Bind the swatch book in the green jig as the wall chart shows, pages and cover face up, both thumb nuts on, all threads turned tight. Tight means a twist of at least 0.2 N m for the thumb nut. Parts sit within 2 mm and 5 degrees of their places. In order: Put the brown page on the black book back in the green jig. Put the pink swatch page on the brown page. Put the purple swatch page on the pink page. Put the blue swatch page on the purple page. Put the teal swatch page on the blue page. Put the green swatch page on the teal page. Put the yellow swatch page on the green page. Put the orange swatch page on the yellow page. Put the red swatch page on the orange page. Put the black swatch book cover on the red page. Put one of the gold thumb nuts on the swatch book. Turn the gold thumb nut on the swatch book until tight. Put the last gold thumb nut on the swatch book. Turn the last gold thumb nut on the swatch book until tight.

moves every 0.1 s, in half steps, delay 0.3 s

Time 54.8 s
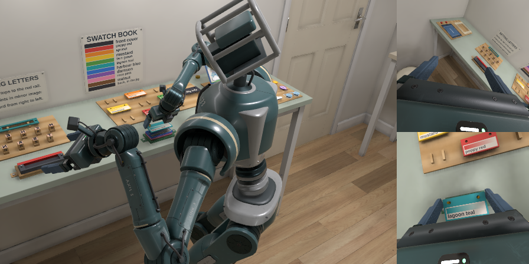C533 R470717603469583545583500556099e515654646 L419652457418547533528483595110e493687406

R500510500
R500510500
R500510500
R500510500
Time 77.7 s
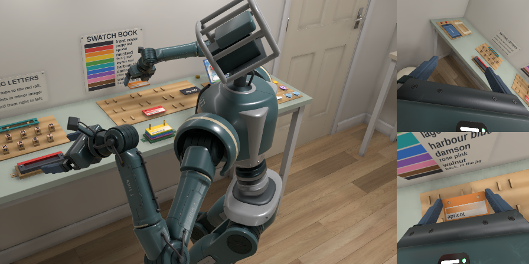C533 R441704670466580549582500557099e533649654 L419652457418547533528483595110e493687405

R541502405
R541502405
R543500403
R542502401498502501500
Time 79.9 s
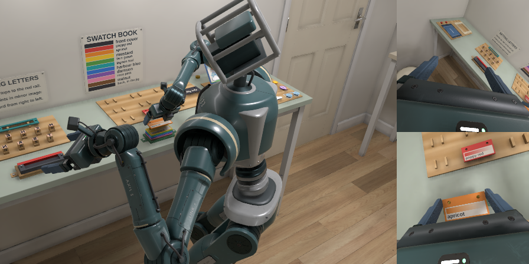C533 R470712603467580550583500555099e513652644 L419652457418547533528483595110e493687405

R500510500
R500510500
R500510500
R500510500
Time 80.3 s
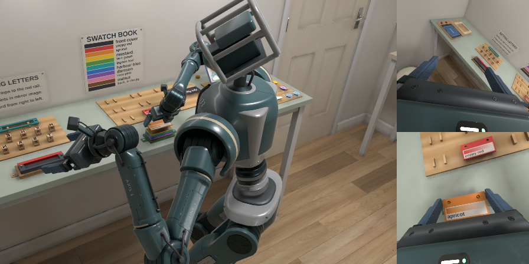C533 R470715603467580550583500555099e513653644 L419652457418547533528483595110e493687405

R500510500
R499510498
hold
R500502500
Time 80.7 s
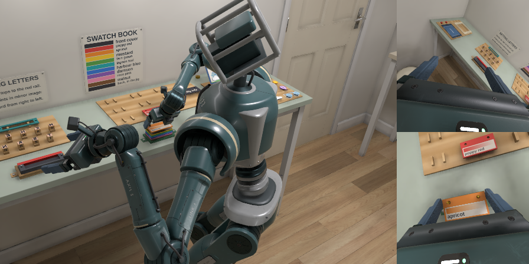C533 R470717603467580550583500555099e512654644 L419652457418547533528483595110e493687405

hold
hold
R500500500500500500511
hold
hold
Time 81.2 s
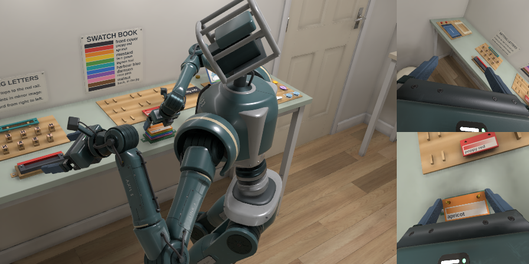C533 R470719603467580550583500555099e512655644 L419652457418547533528483595110e493687405

hold
R501490502
R501470502
R497454511
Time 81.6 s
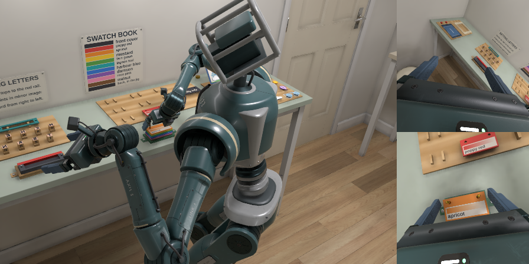C533 R470719603467580550583500555110e512655644 L419652457418547533528483595110e493687405

R494444527499500498500
R489452552497500499500e556468531
R484476576497500497500e572478536
R483492591497500497500e580492535
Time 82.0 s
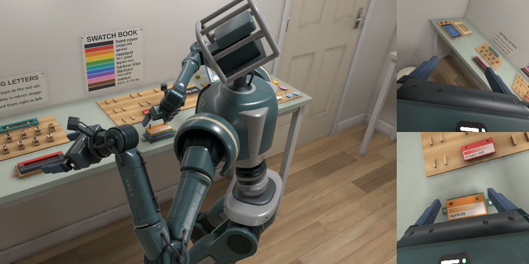C533 R470713604467580550583500555110e514652645 L419652457418547533528483595110e493687405

R481498594495500497500e576500528
R481502594494500495500
R481504594
R483512585497498497500
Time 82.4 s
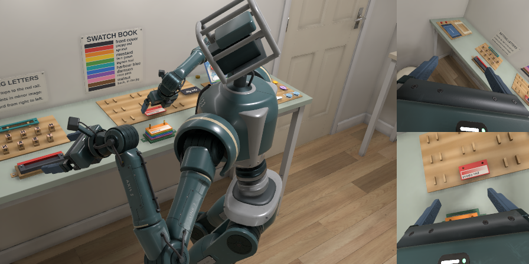C533 R468706616468582548583500555110e529648652 L419652457418547533528483595110e493687405

R488528567
R491538545
R496538522500500500500
R498528507
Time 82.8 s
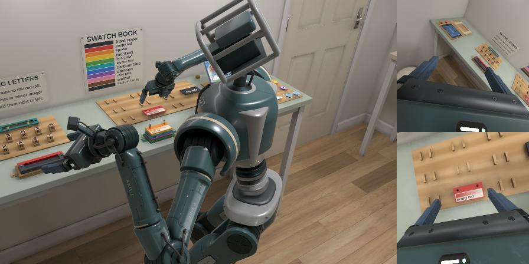C533 R464707637470584545583500556110e542649656 L419652457418547533528483595110e493687405

R498512501
hold
hold
R499514503
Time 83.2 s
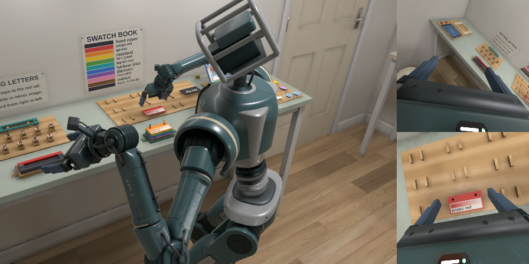C533 R462715646470585544583500556110e543652656 L419652457418547533528483595110e493687405

R497528505
R495532506498498501500
R497530503e495502497
R497524505
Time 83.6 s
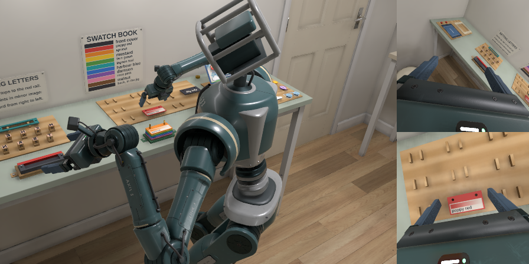C533 R462715646470585544583500556110e543653656 L419652457418547533528483595110e493687405

R497516503
R498510501
R500504500
hold
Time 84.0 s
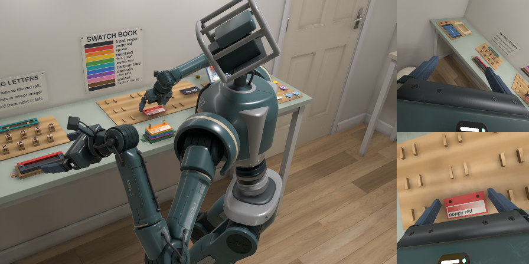C533 R461723647470585543582501557110e542654656 L419652457418547533528483595110e493686406

R500500500500500500476
hold
hold
hold
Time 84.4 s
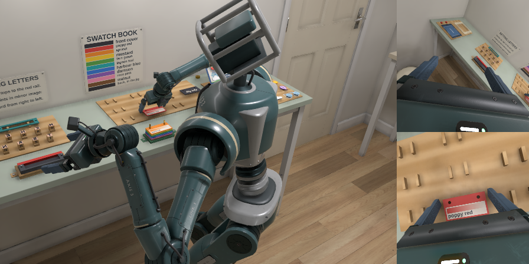C533 R461724647470585543582500557110e541654656 L419652457418547533528483595110e493687406

hold
hold
R500478500
R500454500
R501434491
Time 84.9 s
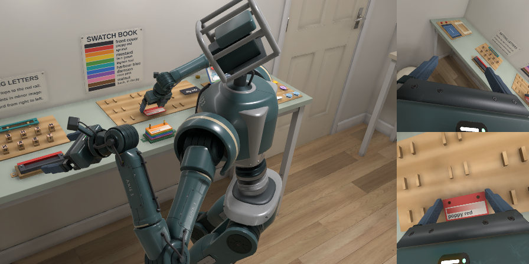C533 R461724647470585543582500557099e541654656 L419652457418547533528483595110e493687406

R505424477
R511440448
R518466419500502500500e468480491
R520486404
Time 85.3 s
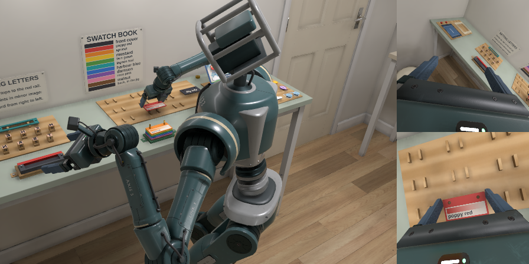C533 R461715646470585543582501557099e543652656 L419652457418547533528483595110e493687406

R521496399
R522500399500502500500
R521502401
R518510412e430496470
